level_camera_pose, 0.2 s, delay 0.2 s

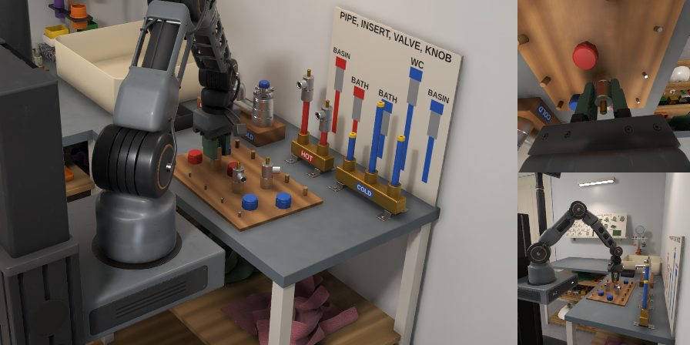R -56 851 1644, 0 100 0, -74 0 -68, 24. Base. Camera 1667, 2 48 88, 100 -5 0
R486713661500600500426500432024 B500500500

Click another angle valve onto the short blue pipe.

R492698660500600500441500419012
